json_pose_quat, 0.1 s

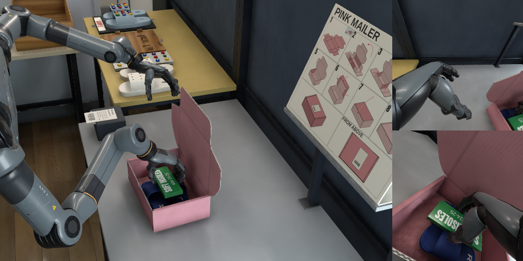R 532 13 61, 0 -1 -100, 100 10 0, 55, tips 18 11 124, 27 83 125, 6 83 125, -16 82 121. L 605 289 210, 7 -65 -76, -99 -14 2, 86, tips 17 4 123, 28 -98 125, 6 -98 125, -17 -98 121. Base. Camera 227 -1181 1053, 27 79 -55, 95 -32 1
{"right": {"position": [0.532, 0.013, 0.061], "rotation": [0.003, 0.672, 0.741, -0.003], "gripper": 0.055, "thumb": [0.018, 0.011, 0.124], "index": [0.027, 0.083, 0.125], "middle": [0.006, 0.083, 0.125], "ring": [-0.016, 0.082, 0.121]}, "left": {"position": [0.605, 0.289, 0.210], "rotation": [0.237, 0.710, -0.612, 0.257], "gripper": 0.086, "thumb": [0.017, 0.004, 0.123], "index": [0.028, -0.098, 0.125], "middle": [0.006, -0.098, 0.125], "ring": [-0.017, -0.098, 0.121]}, "base": [0.000, 0.000, 0.000]}

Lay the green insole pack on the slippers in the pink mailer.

{"right": {"position": [0.532, 0.012, 0.061], "rotation": [0.002, 0.672, 0.740, -0.003], "gripper": 0.058, "thumb": [0.018, 0.010, 0.124], "index": [0.027, 0.085, 0.125], "middle": [0.006, 0.085, 0.125], "ring": [-0.016, 0.084, 0.121]}, "left": {"thumb": [0.017, 0.005, 0.123], "index": [0.028, -0.099, 0.125], "middle": [0.006, -0.099, 0.125], "ring": [-0.018, -0.098, 0.122]}}
